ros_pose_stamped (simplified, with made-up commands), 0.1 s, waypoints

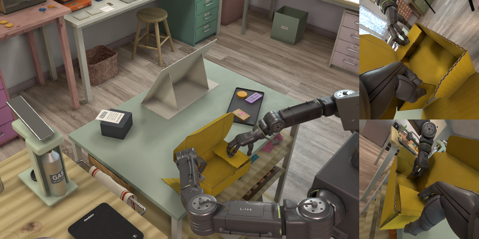R 515 -100 871, 13 21 -97, 56 79 25, 68, tips 13 -1 104, 18 79 107, 4 81 105, -10 80 102, -23 74 92. L 583 91 847, 21 4 -98, -2 100 3, 0, tips 13 -31 104, 18 -42 105, 4 -40 105, -10 -37 100, -23 -40 92. Base. Camera -111 968 2027, 52 -58 -62, -74 -68 1
right_pose: {position: {x: 0.5146, y: -0.1004, z: 0.8708}, orientation: {x: 0.302, y: 0.945, z: 0.121, w: 0.032}}
right_gripper: {position: 0.0682}
right_thumb: {thumb_x: 0.0127, thumb_y: -0.0009, thumb_z: 0.1042}
right_index: {index_x: 0.0176, index_y: 0.0792, index_z: 0.1070}
right_middle: {middle_x: 0.0038, middle_y: 0.0805, middle_z: 0.1048}
right_ring: {ring_x: -0.0103, ring_y: 0.0798, ring_z: 0.1020}
right_little: {little_x: -0.0226, little_y: 0.0741, little_z: 0.0919}
left_pose: {position: {x: 0.5827, y: 0.0910, z: 0.8465}, orientation: {x: -0.009, y: 0.994, z: 0.018, w: 0.108}}
left_gripper: {position: 0.0000}
left_thumb: {thumb_x: 0.0132, thumb_y: -0.0315, thumb_z: 0.1036}
left_index: {index_x: 0.0176, index_y: -0.0415, index_z: 0.1053}
left_middle: {middle_x: 0.0040, middle_y: -0.0403, middle_z: 0.1047}
left_ring: {ring_x: -0.0098, ring_y: -0.0375, ring_z: 0.1003}
left_little: {little_x: -0.0230, little_y: -0.0396, little_z: 0.0918}
base: {forward: 0.0000, left: 0.0000, turn_left: 0.000}

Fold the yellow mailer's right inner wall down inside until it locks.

right_pose: {position: {x: 0.5329, y: -0.0963, z: 0.8699}, orientation: {x: 0.256, y: 0.959, z: 0.118, w: 0.032}}
right_gripper: {position: 0.0614}
right_thumb: {thumb_x: 0.0127, thumb_y: 0.0052, thumb_z: 0.1042}
right_index: {index_x: 0.0176, index_y: 0.0872, index_z: 0.1050}
right_middle: {middle_x: 0.0030, middle_y: 0.0720, middle_z: 0.1056}
right_ring: {ring_x: -0.0102, ring_y: 0.0716, ring_z: 0.1020}
right_little: {little_x: -0.0229, little_y: 0.0714, little_z: 0.0917}
left_pose: {position: {x: 0.5829, y: 0.0912, z: 0.8421}, orientation: {x: -0.008, y: 0.994, z: 0.020, w: 0.104}}
left_gripper: {position: 0.0008}
left_thumb: {thumb_x: 0.0128, thumb_y: -0.0605, thumb_z: 0.0887}
left_index: {index_x: 0.0146, index_y: -0.0186, index_z: 0.0923}
left_middle: {middle_x: 0.0040, middle_y: -0.0383, middle_z: 0.1047}
left_ring: {ring_x: -0.0094, ring_y: -0.0351, ring_z: 0.0992}
left_little: {little_x: -0.0231, little_y: -0.0396, little_z: 0.0918}
base: {forward: -0.0002, left: 0.0009, turn_left: 0.000}
